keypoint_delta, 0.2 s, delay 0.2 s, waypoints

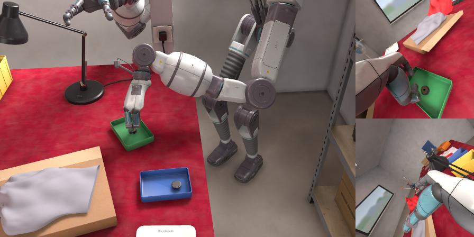R -314 567 1245, -1 10 -99, -100 1 1, 119, tips 21 -14 152, 30 130 154, 6 130 154. L -184 930 1111, -5 100 -5, 9 5 99, 15, tips 25 -34 133, 26 -83 135, 9 -54 93. Camera 984, -2 63 78, 100 3 0

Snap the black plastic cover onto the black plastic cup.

R501500500500498499500500500t500500500i500500500m500500500 L539472486456496475463487467t499503500i499498500m500500499
